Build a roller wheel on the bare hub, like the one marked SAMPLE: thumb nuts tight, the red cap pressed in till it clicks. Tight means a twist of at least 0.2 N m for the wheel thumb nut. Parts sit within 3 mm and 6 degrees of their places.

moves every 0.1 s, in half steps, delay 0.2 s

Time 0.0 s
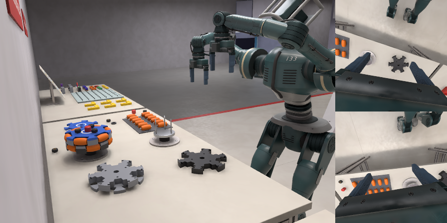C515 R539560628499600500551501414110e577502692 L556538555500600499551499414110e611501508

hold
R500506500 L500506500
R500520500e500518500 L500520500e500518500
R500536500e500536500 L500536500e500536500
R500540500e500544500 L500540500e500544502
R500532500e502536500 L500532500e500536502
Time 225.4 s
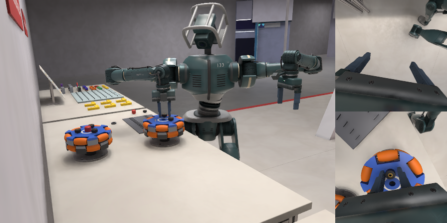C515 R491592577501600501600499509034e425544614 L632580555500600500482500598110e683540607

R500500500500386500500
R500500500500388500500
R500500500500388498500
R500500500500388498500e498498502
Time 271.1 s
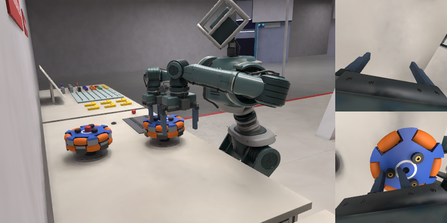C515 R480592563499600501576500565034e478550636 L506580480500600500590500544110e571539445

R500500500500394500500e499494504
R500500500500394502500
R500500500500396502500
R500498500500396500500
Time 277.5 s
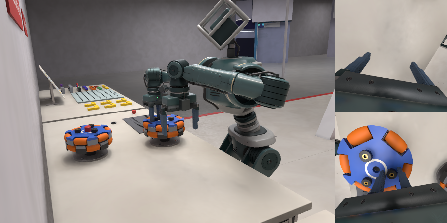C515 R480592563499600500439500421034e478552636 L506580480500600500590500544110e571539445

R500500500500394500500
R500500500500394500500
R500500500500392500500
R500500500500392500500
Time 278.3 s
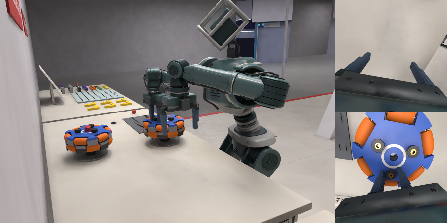C515 R480592563499600500580500440034e478552636 L506580480500600500590500544110e570539445

R500500500500392500500
R500500500500392500500
R500500500500392500500e500492498
R500500500500392500500
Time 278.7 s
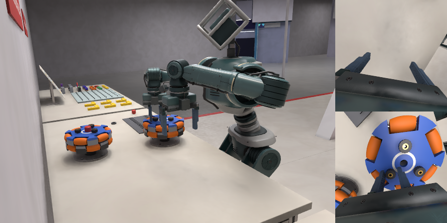C515 R480592563499600500599501514034e478551636 L506580480500600500590500544110e571539445

R500500500500394500500
R500500500500394500500
R500500500500392500500
R500500500500392500500
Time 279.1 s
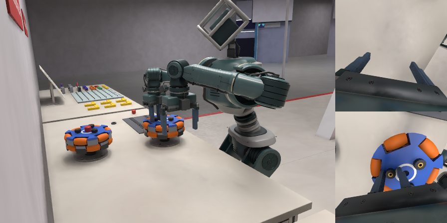C515 R480592563499600500560500580034e478551637 L506580480500600500590500544110e571539445

R500500500500392502500e500496500
R500500500500392502500
R500500500500394500500
R500500500500394498500
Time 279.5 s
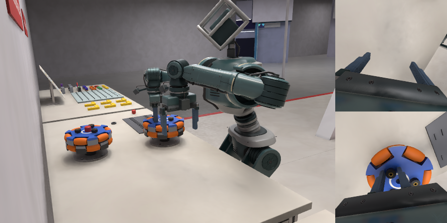C515 R480592563499600500486500599034e478551636 L506580480500600500590500544110e570539445

R500500500500412500500e500496500
R500500500500452500500
hold
hold
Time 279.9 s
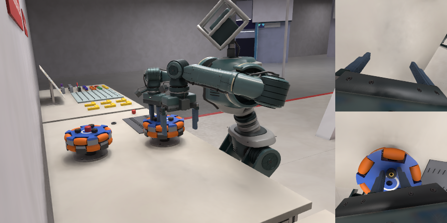C515 R480592563499600500423499564034e478551636 L506580480500600500590500544110e571539445

hold
R500500500500502500466
hold
hold
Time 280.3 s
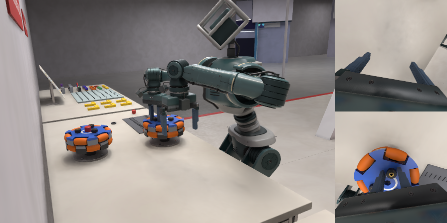C515 R480592563499600500419499559033e478550636 L506580480500600500590500544110e571539445

hold
R502500500498518500500
R502500500498554500500
R502500500500584500500
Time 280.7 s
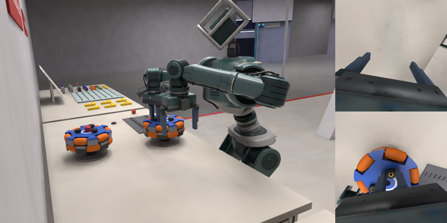C515 R480592563499600500420499560025e478550636 L506580480500600500590500544110e571539445

R502500500500598500500
R502500500500600500500e500494498
R502500500500598500500
R500500500500598500500
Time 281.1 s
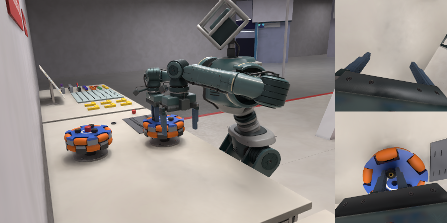C515 R480592563499600500469499595025e478551637 L506580480500600500590500544110e571539445

R500500500500598500500
R500500502500598500500
R500500502500598500500
R500500502500598500500
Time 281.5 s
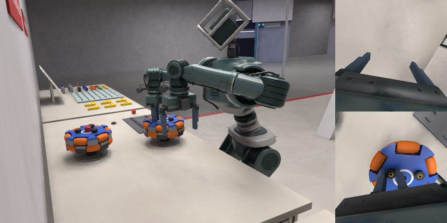C515 R480592563499600500539500592025e478550636 L506580480500600500590500544110e571539445

R502500502500598500500e500498500
R502500502500598500500
R502500502500598500500
R502500502500594500500
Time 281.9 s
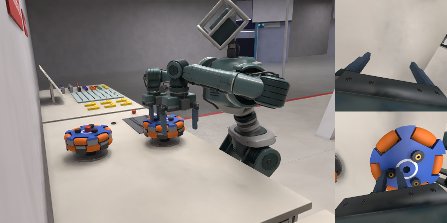C515 R480592562499600501590501543025e478551636 L506580480500600500590500544110e571539445

R502500502500582500500
R502500502500572500500e500496502
R502500502500568500500
R502500502500568500500
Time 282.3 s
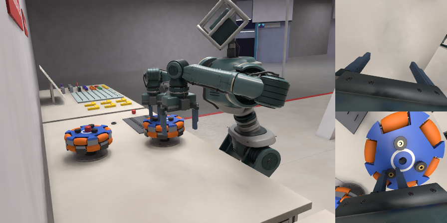C515 R479592562499600501598501481025e478551636 L506580480500600500590500544110e571539445

R504500501500568500500
R504500501500570500500
R504500501500570500500
R504500501500562500500
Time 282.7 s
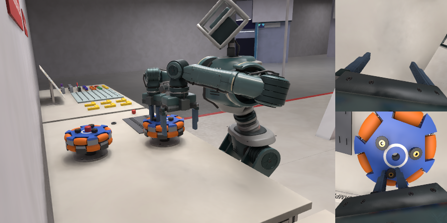C515 R479592562499600501577501437025e478551636 L506580480501600500590500544110e571539445

R502500500500544500500e500498500
R502500500500530500500
R500500500500500500500
hold
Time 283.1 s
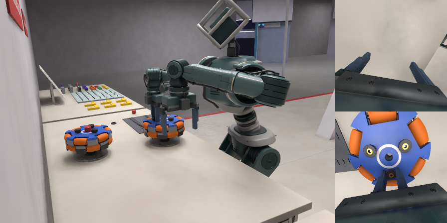C515 R480592563499600501548501412024e478551636 L506580480500600500590500544110e571538445

hold
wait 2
R500500500500498500515
R500500500500498500512
hold
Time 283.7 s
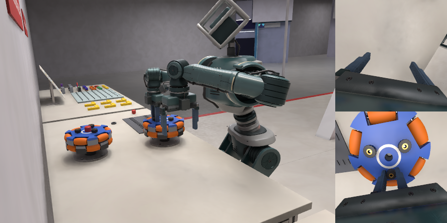C515 R480592563499600501550501413024e478551636 L506580480500600500590500544110e571538445

hold
hold
R500490500
R500474500500500500508e498466500
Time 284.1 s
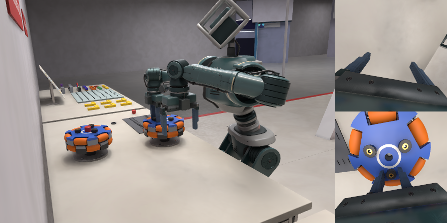C515 R480592563499600501550501414036e478551636 L506580480500600500590500544110e571538445

R497464509e500456512
R492466526e501466522
R484478553
R473490583
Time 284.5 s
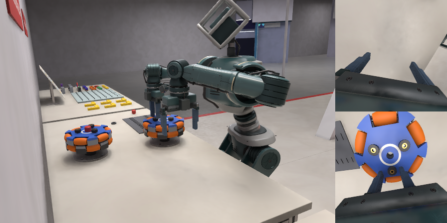C515 R479587564499600501550501414044e478546637 L506580480500600500590500544110e571538445

R467498600
R466502607
R468506606
R468510606
